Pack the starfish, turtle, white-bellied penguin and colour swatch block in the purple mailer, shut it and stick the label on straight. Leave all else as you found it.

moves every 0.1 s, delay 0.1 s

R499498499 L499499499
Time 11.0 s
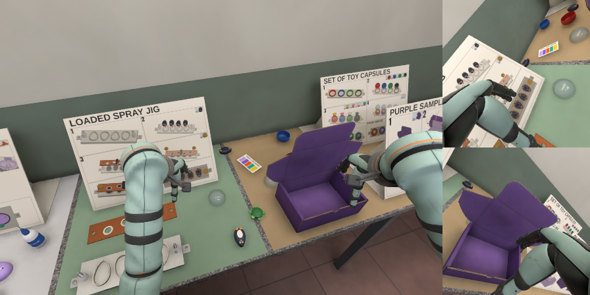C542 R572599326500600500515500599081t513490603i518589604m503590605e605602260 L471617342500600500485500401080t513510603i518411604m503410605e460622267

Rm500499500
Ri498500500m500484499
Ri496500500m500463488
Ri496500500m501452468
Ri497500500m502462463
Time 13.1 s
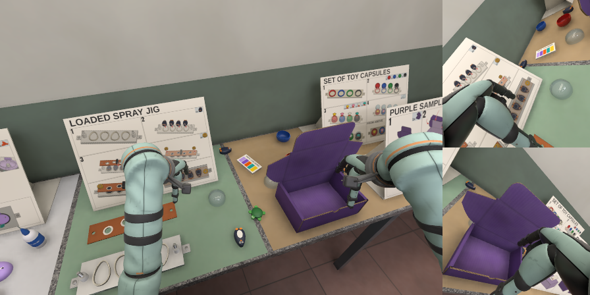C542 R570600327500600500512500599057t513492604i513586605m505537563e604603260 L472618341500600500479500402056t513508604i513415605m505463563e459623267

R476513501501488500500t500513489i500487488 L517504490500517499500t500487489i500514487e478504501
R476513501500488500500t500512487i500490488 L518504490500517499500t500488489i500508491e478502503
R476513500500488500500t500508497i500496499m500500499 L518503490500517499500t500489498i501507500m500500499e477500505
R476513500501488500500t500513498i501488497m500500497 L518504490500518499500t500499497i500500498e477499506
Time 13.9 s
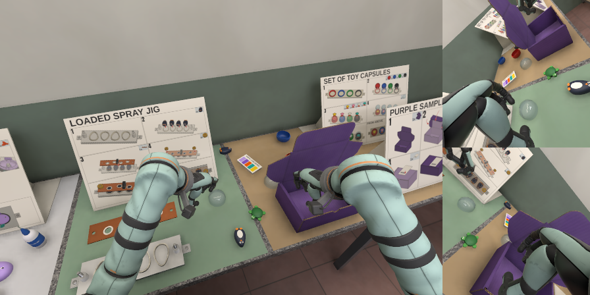C542 R550613328500600500475499597023t513514592i513564592m505536561e594611258 L489622333500600501433501426023t513485592i513437591m505463561e440623270

R477513501501488500500t500496498 L518504491500518499500t500506498i499494500e483492513
R477513503500488500500 L518503490500517499500e489493511
R479512504500488500500 L518503490499517499500e498496507
R482511506501488501500 L518504490499518499500
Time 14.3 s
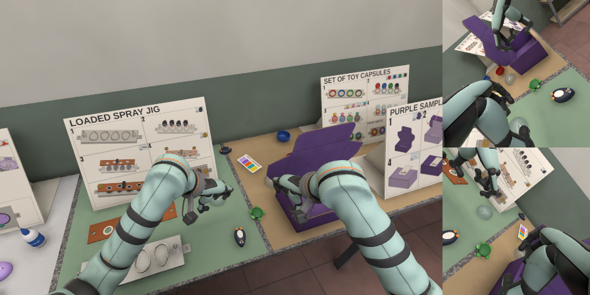C542 R540620329500600501458499591029t513510591i513568591m505536562e589613259 L497625329500600501416501446029t513489591i513432591m505463562e433620274

R483511508501489501500 L518504490500518499500
R484510510500489500500 L518504490500517499500
R486509512500488500500 L518504490500517499500
R487509513501488501500 L518503490500517499500
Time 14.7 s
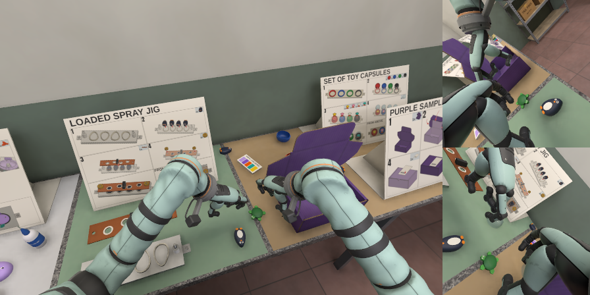C542 R532625334500600501442499581029t513510591i513568591m505536563e586613262 L505627325501600500404501471030t513490591i513432591m505463562e435619277

R487508514501489501500 L518503490500517500500e512498506
R490505509500492500500 L513502493500513500500
R496501503500496500500 L506500497
hold
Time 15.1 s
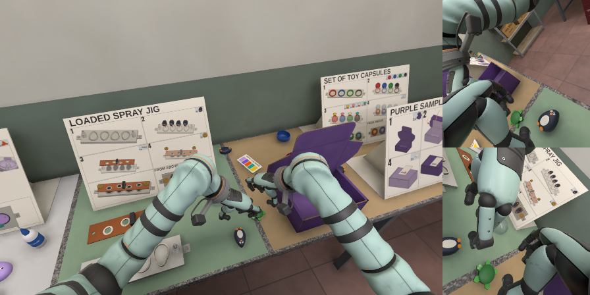C542 R527629339499600501431499572029t513510591i513568591m505536563e583611266 L511629322501600500400501492030t513490591i513432591m505463562e439618279

hold
hold
hold
hold
R500497499 L499498498
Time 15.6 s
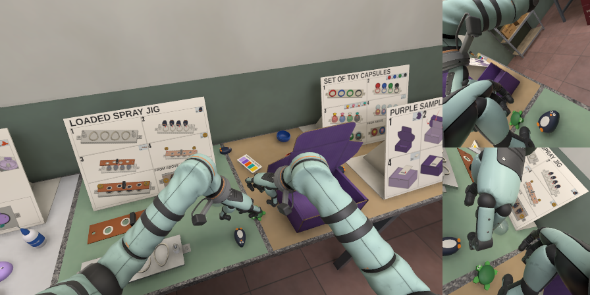C542 R527629339499600501431498572029t513510591i513568591m505536563e583611266 L512629322501600500400501492030t513490591i513432591m505463562e440618280

L499497498
hold
hold
R500501499 L500501499
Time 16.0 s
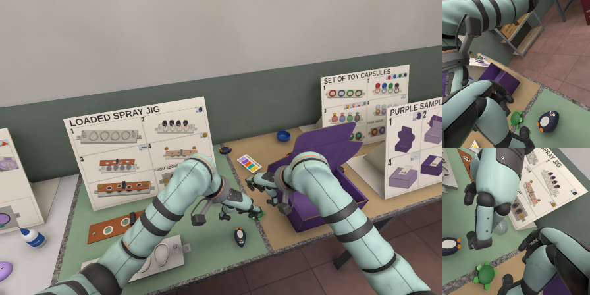C542 R527628339499600501431498572029t513510591i513568591m505536563e583611267 L511628322502600500400501492030t513490591i513432591m505463562e439618280

R500514499 L501514497e498504493
R501526498 L501527494e491505491
R501531498 L501530493e492506488
R500529499 L501529494
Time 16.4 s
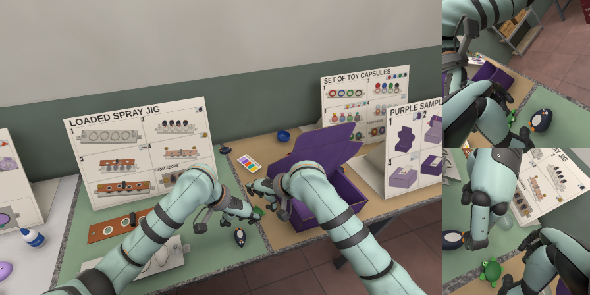C542 R528637339499600501431499572029t513510591i513568591m505536563e582613264 L512637321501600500400501492030t513490591i513432591m505463562e437619277

R501525499 L500525496
R501522499 L500522498
R500520499 L500520499
R500517499 L500517499e498502496
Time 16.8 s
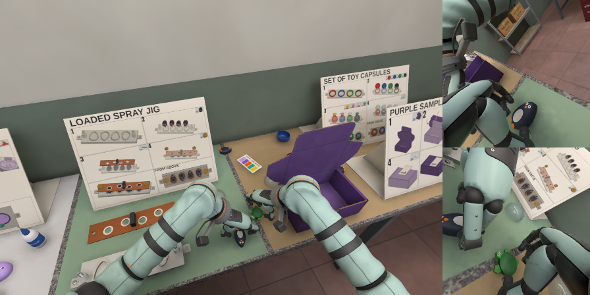C542 R528649339499600501431499572029t513510591i513568591m505536563e581616260 L512649320501600500400501492030t513490591i513432591m505463562e437622272

R500509499 L500509499e497500500
hold
hold
Rt500502500i500497500 Lt500498500i500503501
Rt501505500i500495500 Lt501495500i501505501
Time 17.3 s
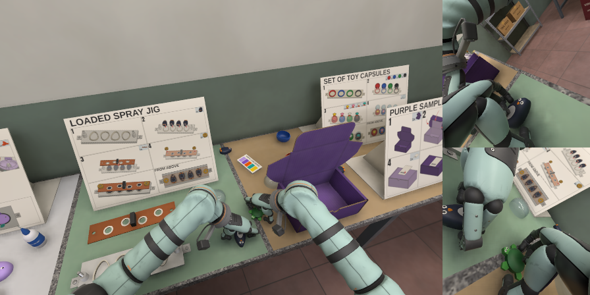C542 R528652339499600501431499572029t513510591i513568591m505536563e580617260 L512652320502600500400502492030t513490591i513432591m505463562e436622272

hold
Rt501505500i501495500 Lt501495500i501505500
Ri501495500 Li500505500
Rt500503500i500495500 Li500505500
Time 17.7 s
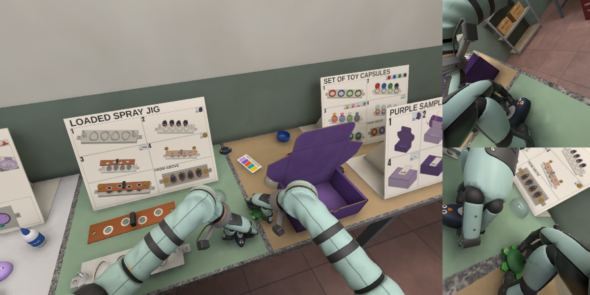C542 R528652339499600501431499572023t513514591i513563591m505536563e580617260 L512652320502600500400502492023t514485591i514437592m505463562e436622272

Rt500500501i500499500 Lt500498500i500503500
Rt500500499i500499500m500500499 Lt500498500i500500499
Rt500503499i501496499m500500498 Lt500497500
Rt500504499i501494498m500500497 Lt500496500
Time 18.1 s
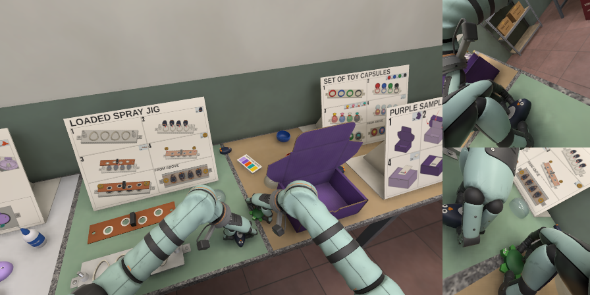C542 R528652339499600501431499572021t513515591i514561591m505536562e580617260 L512652320502600500400502492018t514482591i514440592m505463561e436622271

Ri501495498
Rt501506499i501493498m500500497 L499500499500500500500t500500499i500502500
Rm500500497 Lt500498499i500504499m500500499
Lt500496498i501506498m500500497
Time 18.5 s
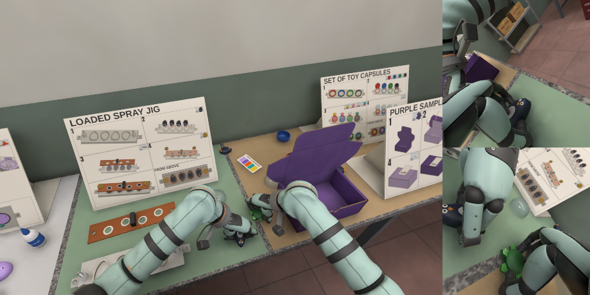C542 R528652339499600501431498572019t513516590i514560591m505536559e580617259 L512652320502600500400502492017t514480591i514439591m505463562e436622271

Rm500500497 Lt501495498i501506498
Lt501494498m500500497
Li501506499m500500497
Rm500500498 Lt500494499
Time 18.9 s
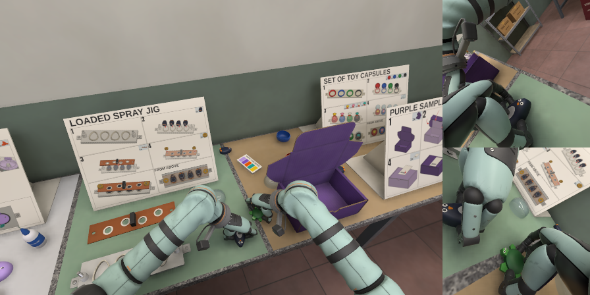C542 R528652339499600501431499572019t514517591i514560591m505536556e580617259 L512652320502600500400502492016t514480590i514440591m505463559e436622271

Lm500500497
R500498499 L500497499
R500490499m500501499 L500490499
R500480499 L500481499i501506498m500500498
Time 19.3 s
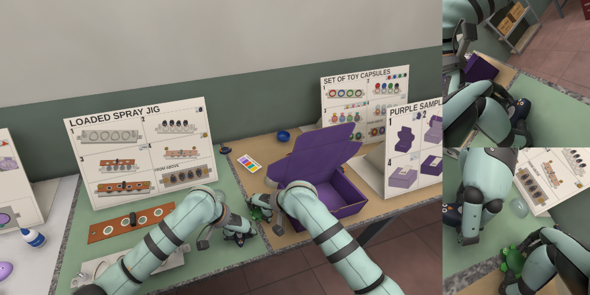C542 R528652339499600501431499572019t514517591i514560591m505536554e580617259 L512652319502600500400502492016t514480590i514440591m505463555e436622271

R500468499 L500469499
R501459499e504492510 L500460499
R509458496500497500500 L502460498500497500500
R519463493500493500500 L506466496500493500500
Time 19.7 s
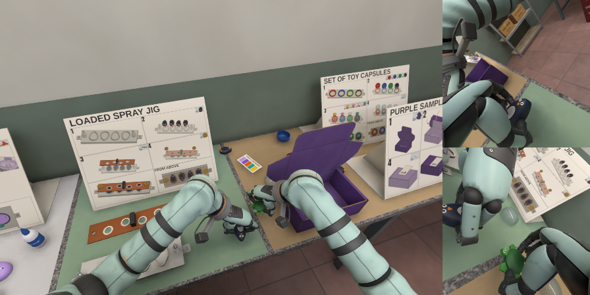C542 R528639339499600501431498572019t514517591i514560591m505537553e582614262 L512640319502600500400502492016t514480590i514440592m505463554e435620276

R532471490500488500500 L510476494500488500500e510499503
R543479488499485500500 L513485492500484500500e513503497
R548485491499485500500 L515489491500482500500t501496499i501505498m500499499e508500502
R551490498500485500500 L515490491500482500500i500504498e506497505
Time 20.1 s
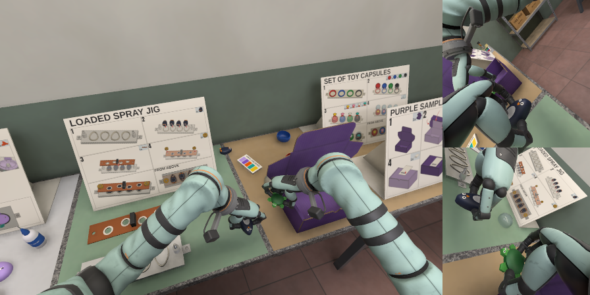C542 R541627335499600502420498560019t514517591i514560591m505537553e594608262 L516629317502600501403502474016t514480590i514440592m505463553e438619278

R551494506499486500500 L514490491500482500500i500505498e507496507
R551497511499488500500 L514491491500482499500t500495499i500506498e510496507
R551499513500489500500 L514491491500482499500t500494498i501506498e512495508
R549500513500489500500 L514490491500482500500i501507498e513491512
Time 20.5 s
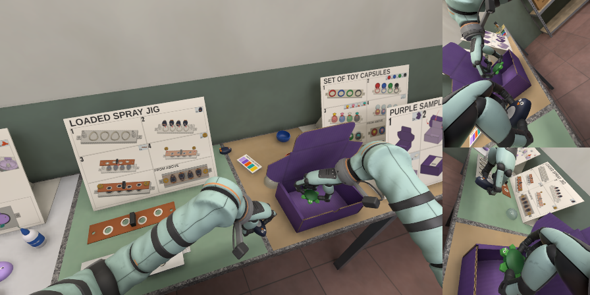C542 R564624337498600501409498542019t514517591i514560591m505537553e604601262 L523625314501600501414502448016t514480591i514441591m505462553e441617281

R542506511500491499500 L514490491500482500500e514489515
R534514508500493499500 L513491491500483499500e516490513
R522524505500495499500 L508494494500489499500e511494508
R510532503500497499500
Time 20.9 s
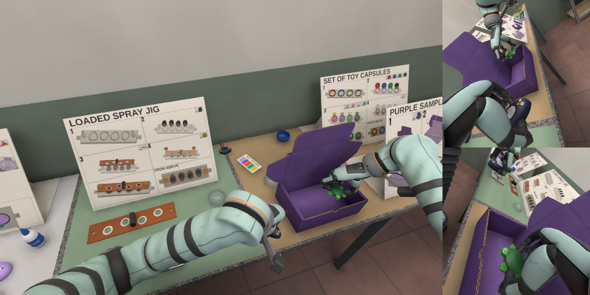C542 R583628342497600500404497528019t514517591i514560591m505537553e606595267 L529622310501600502432502427016t514480590i514441591m505462553e448614286

R502536501
R499536499
R499531498
R499523498
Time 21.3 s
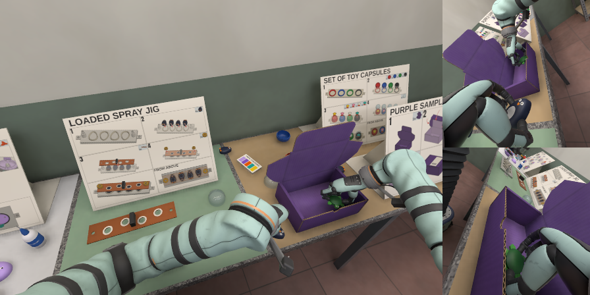C542 R586644343497600500403497525019t514517591i514560591m505537553e601598268 L530621310502600502434502425016t514480590i514441592m505462553e449613287

R499511499
hold
hold
hold
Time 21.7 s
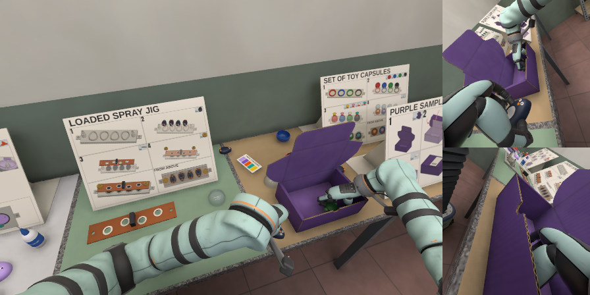C542 R586650343498600500403498526019t514517591i514560591m505537553e598599269 L530621310501600502434502425016t514480590i514441592m505462553e449613287

hold
hold
Rt499505498m500500499
L498499499
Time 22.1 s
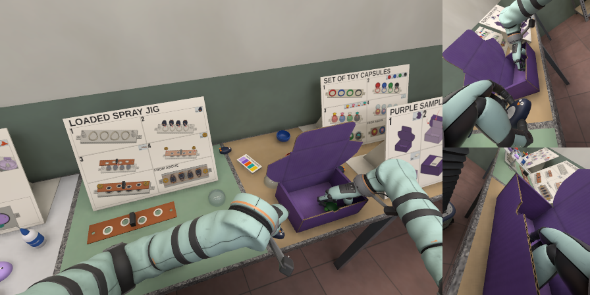C542 R586650343498600500403498526019t514517591i514560591m505537553e599599269 L530621310502600502434502425016t514480590i514441592m505462553e449613287

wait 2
L499498499
hold
Rt500503499i500496499
R498498499t501500500i500499500
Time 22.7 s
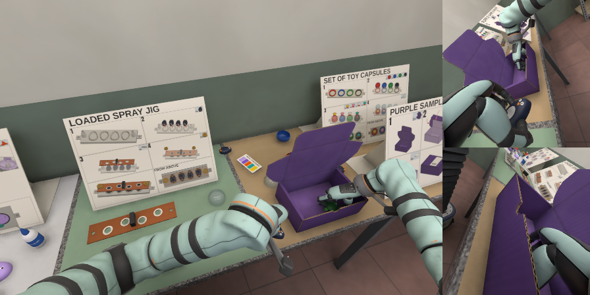C542 R586650343498600500403498526019t513517591i514560591m505537552e599599269 L530621310502600501434502425016t514480590i514441592m505462553e448613287

Rt500499500i500501500
Rt500498500i500501500
Rt499497500i500502500
Rt499497500i500502500
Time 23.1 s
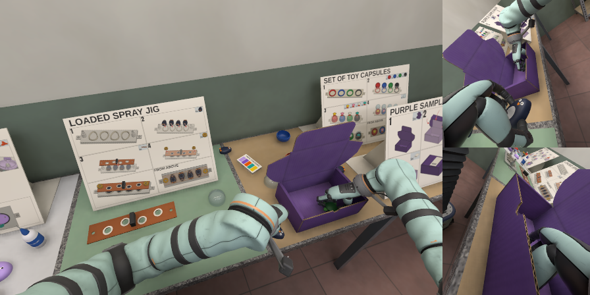C542 R586650343498600500403498526022t514516591i514562592m505537552e599599269 L530621310502600502434502425016t514480590i514441592m505462553e448613287

Rt499495500i500506500m500499504
Rt499497500i499504500m500499506
Rt500498500m500498506
Rm500500505
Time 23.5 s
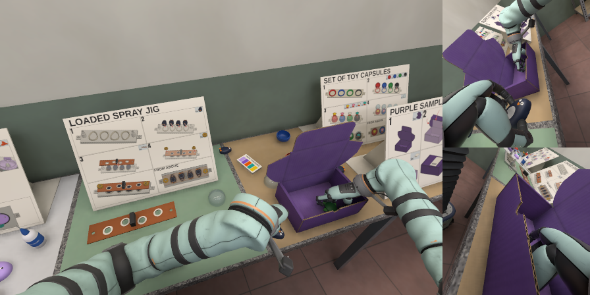C542 R586650343498600500403498526028t512511591i513567592m505536557e599599269 L530621310502600502434502425016t514480590i514441592m505462553e448613287

R499487499m500501504
R499469499m500501503
R499457498
R499455497500501500500m500500501
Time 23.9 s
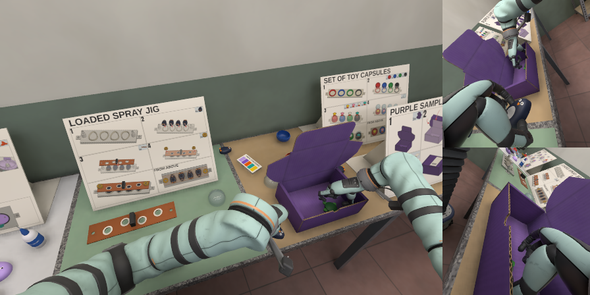C542 R586642343499600501403498526028t513511591i513567592m505537561e601598268 L530621309502600501434502425016t514480590i514441592m505462553e448613287

R498460493500503500500m500500501
R497466487500506501500
R496474480500510501500
R496481474500513501500e514508471
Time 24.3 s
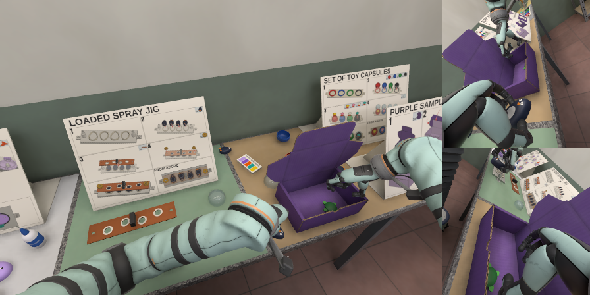C542 R586626339499600501406498533028t513511591i513567592m505537562e608595264 L530621310502600501434502425016t514480590i514441592m505462553e448613287

R495486469500515501500e513510466
R494488466500516501500e514509463
R493489466499517501500e513507463
R494489467499517501500e511504464
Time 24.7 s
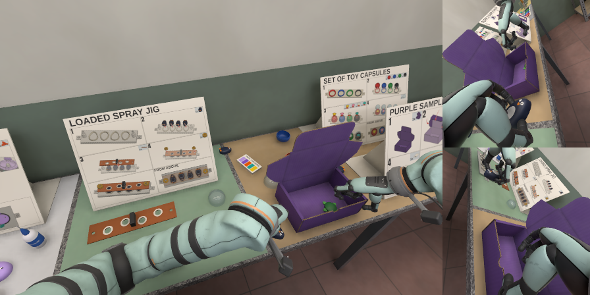C542 R584620326499600502416498554028t513511591i513567592m505537562e615599249 L530621310502600501434502425016t514480590i514441592m505462553e448613287

R494489466500517501500e509502464
R494489466500517501500e508501464
R494489466500517501500e507499466
R494489466500516501500e506497467
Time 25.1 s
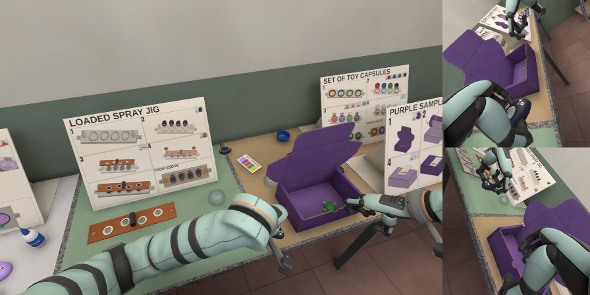C542 R582616311499600503433497574028t513511591i513567592m505537562e619600232 L530622310502600501434502425016t514480590i514441592m505462553e448613287

R495491474500512501500
R497495488499506501500
hold
Lt499494499i501507496
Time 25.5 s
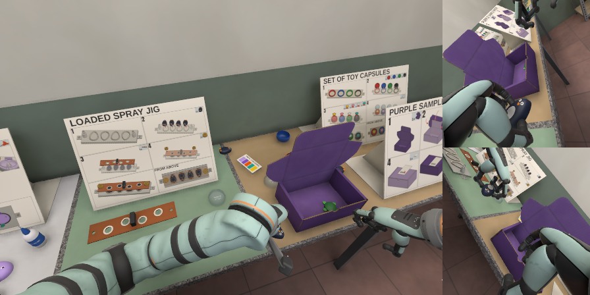C542 R580613303498600503445496584028t513511591i513567592m505537562e621599222 L530621310502600502434502425016t514480590i514441592m505462553e448613287

hold
hold
hold
B503494503
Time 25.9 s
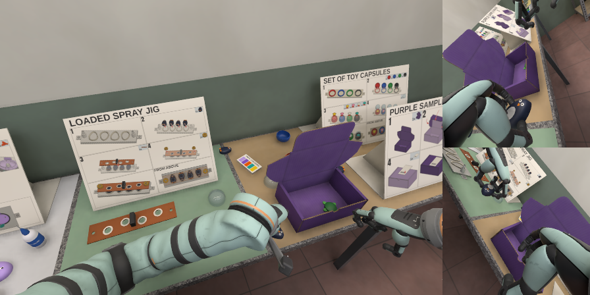C542 R580613303498600503445496583028t513511591i513567592m505537562e621599222 L530621310501600502434502425017t513481591i514441591m505462553e448613287

B508485508
R502501501500500500500 B513475513
B518465518
B522456522
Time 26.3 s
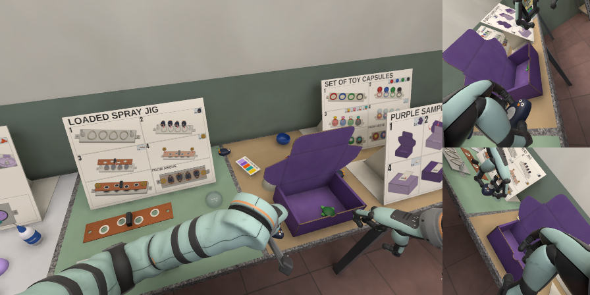C542 R581613303499600503445497583028t513511591i513567592m505537562e621599221 L531621310502600502434503425017t513481591i514441591m505462553e449613288

L503499500500500501500 B525450525
B528447527
R500498499 B529445528
L498499500 B529445528
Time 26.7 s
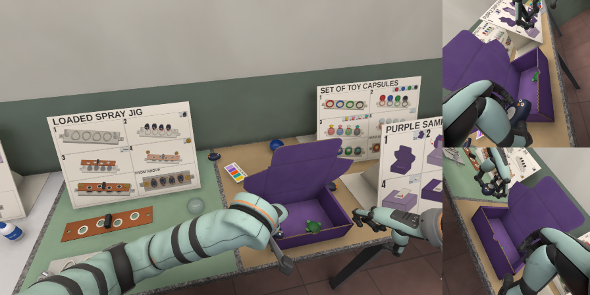C542 R580613303498600503445496583028t513511591i513567592m505537562e618599220 L530621310501600502434502425017t513481591i514441591m505462553e446613287

B528446528
B525451525
B522457522
B518465518
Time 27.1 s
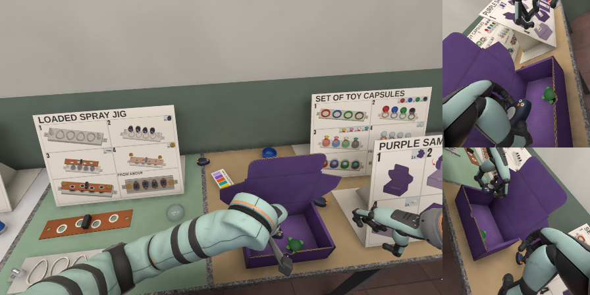C542 R580614302498600503445496583028t513511591i513567592m505537562e617599220 L529622310501600501434502425017t513481591i514441591m505462553e445613286

Lt501493499i501507498 B513474513
B508485508
hold
hold
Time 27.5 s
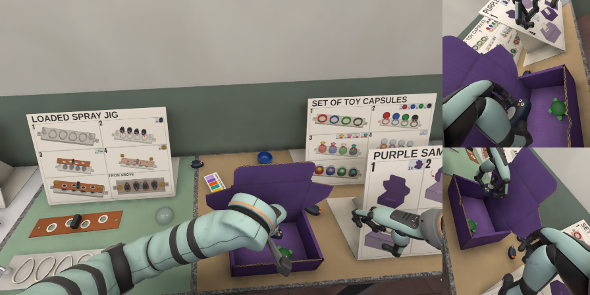C542 R579613302498600503445496583028t513511591i513567592m505537562e619599221 L528622310501600501434502425016t514480591i514441591m505462553e446613286

hold
hold
hold
hold
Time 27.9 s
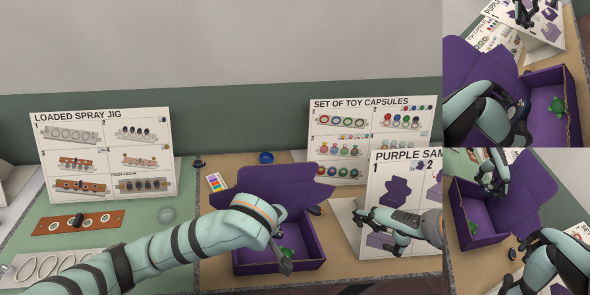C542 R581613303498600503445496583028t513511591i513567592m505537562e622599222 L530621310501600502434502425016t514480591i514441591m505462553e449613287

hold
hold
L500502503500507500500e491491512
L503506507500515500500
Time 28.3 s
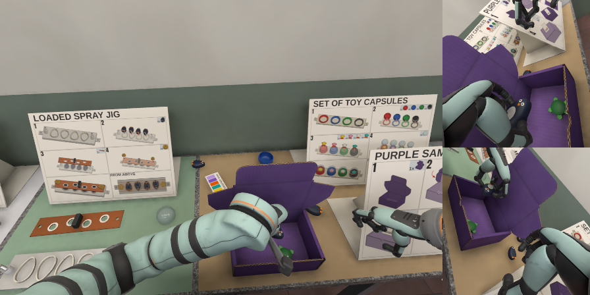C542 R580613303498600503445496583028t513511591i513567592m505537562e621599222 L530622310501600501433502426016t514480591i514441591m505462553e448613287

L503508510500517500500
L503508510500517499500
L504507509500517499500
L503508509500517499500
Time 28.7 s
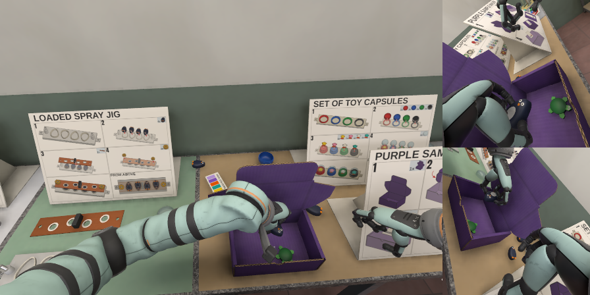C542 R580613303498600503445496583028t513511591i513567592m505537562e621599221 L532626314501600501416502445016t514480591i514441591m505462553e443608293

L502510508500516499500
L502513507500513499500
L502522505500509500500
L500529503500506500500
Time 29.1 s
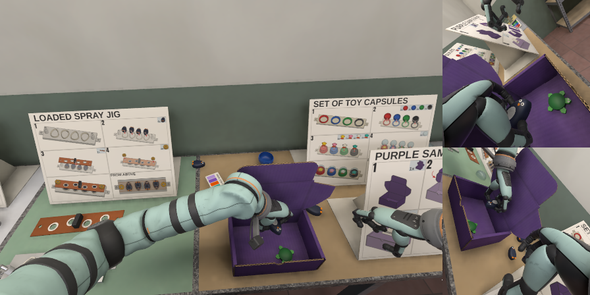C542 R580613303498600503445496583028t513511591i513567592m505537562e621599221 L534632318502600501406502465016t514480591i514441591m505462553e441605296

L499532500
L499532499
L499527499
L499519499
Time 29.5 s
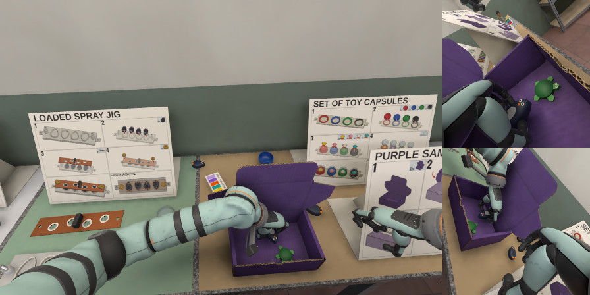C542 R580613303498600503445496583028t513511591i513567592m505537562e621599221 L534647319502600501405502468016t514480591i514441591m505462553e441609292

L499509499
L499502499
hold
hold
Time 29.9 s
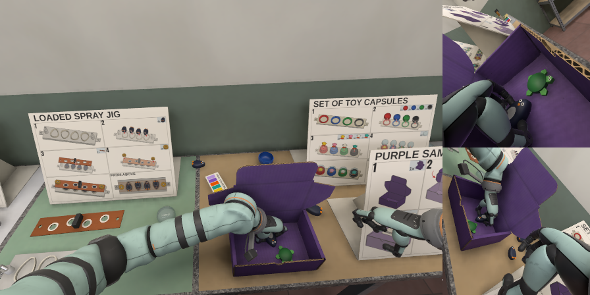C542 R580613303498600503445496583028t513511591i513567592m505537562e621599221 L534651319502600501405502468016t514480591i514441591m505462553e441611290

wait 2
Lt501497499i501503499
Lt501500500i500501500
Lt500501500i500499500
Lt499502500i499498500
Lt499502500i500497500
